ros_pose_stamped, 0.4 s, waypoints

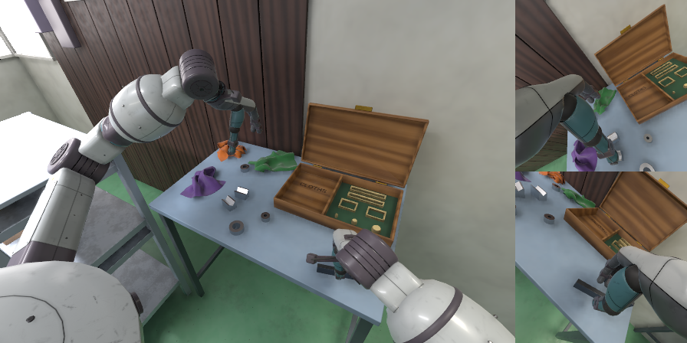R 654 -168 910, 0 0 -100, 96 27 0, 33, tips 21 31 153, 30 85 155, 6 85 154. L 764 192 1180, 0 0 -100, -100 0 0, 119, tips 22 14 152, 30 -130 154, 6 -130 154. Base. Camera 239 -205 1554, 65 45 -61, 52 -85 -8
right_pose: {position: {x: 0.6539, y: -0.1676, z: 0.9101}, orientation: {x: 0.603, y: 0.798, z: -0.001, w: 0.000}}
right_gripper: {position: 0.0334}
right_thumb: {thumb_x: 0.0214, thumb_y: 0.0312, thumb_z: 0.1532}
right_index: {index_x: 0.0297, index_y: 0.0846, index_z: 0.1546}
right_middle: {middle_x: 0.0059, middle_y: 0.0854, middle_z: 0.1543}
left_pose: {position: {x: 0.7645, y: 0.1921, z: 1.1798}, orientation: {x: 0.707, y: -0.707, z: 0.000, w: 0.000}}
left_gripper: {position: 0.1190}
left_thumb: {thumb_x: 0.0215, thumb_y: 0.0136, thumb_z: 0.1519}
left_index: {index_x: 0.0299, index_y: -0.1296, index_z: 0.1536}
left_middle: {middle_x: 0.0058, middle_y: -0.1301, middle_z: 0.1545}
base: {forward: 0.0000, left: 0.0000, turn_left: 0.000}

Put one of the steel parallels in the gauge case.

right_pose: {position: {x: 0.6554, y: -0.1681, z: 0.8831}, orientation: {x: 0.600, y: 0.800, z: 0.001, w: -0.004}}
right_gripper: {position: 0.0332}
right_thumb: {thumb_x: 0.0216, thumb_y: 0.0310, thumb_z: 0.1532}
right_index: {index_x: 0.0297, index_y: 0.0849, index_z: 0.1547}
right_middle: {middle_x: 0.0059, middle_y: 0.0847, middle_z: 0.1543}
left_pose: {position: {x: 0.7645, y: 0.1921, z: 1.1797}, orientation: {x: 0.707, y: -0.707, z: 0.000, w: 0.000}}
